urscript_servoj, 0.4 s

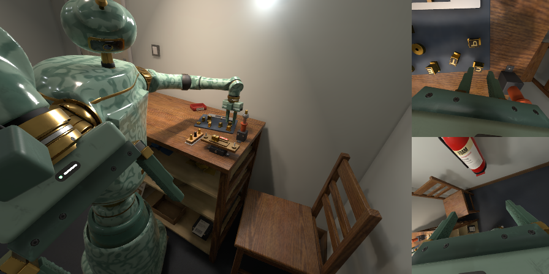R joints -25 75 90 132 150 -139 -67, 327 -453 328, 58 -4 -81, -44 -85 -27, 110. L joints 78 60 -64 79 -135 114 37, 538 427 71, 0 -8 -100, 85 -53 4, 31. Torso joints 280. Base. Camera 390 -574 532, 1 86 -50, 100 3 6
servoj([-0.4376, 1.3129, 1.5700, 2.3033, 2.6262, -2.4281, -1.1770]) # right
rq_move(0) # right
servoj([1.3588, 1.0424, -1.1194, 1.3812, -2.3543, 1.9838, 0.6514]) # left
rq_move(182) # left
set_torso([0.280])
set_base([0.000, 0.000, 0.0000])

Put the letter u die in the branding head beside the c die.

servoj([1.3055, 1.0390, -1.1094, 1.3810, -2.3437, 1.9261, 0.6689]) # left
set_base([0.000, 0.000, -0.0001])
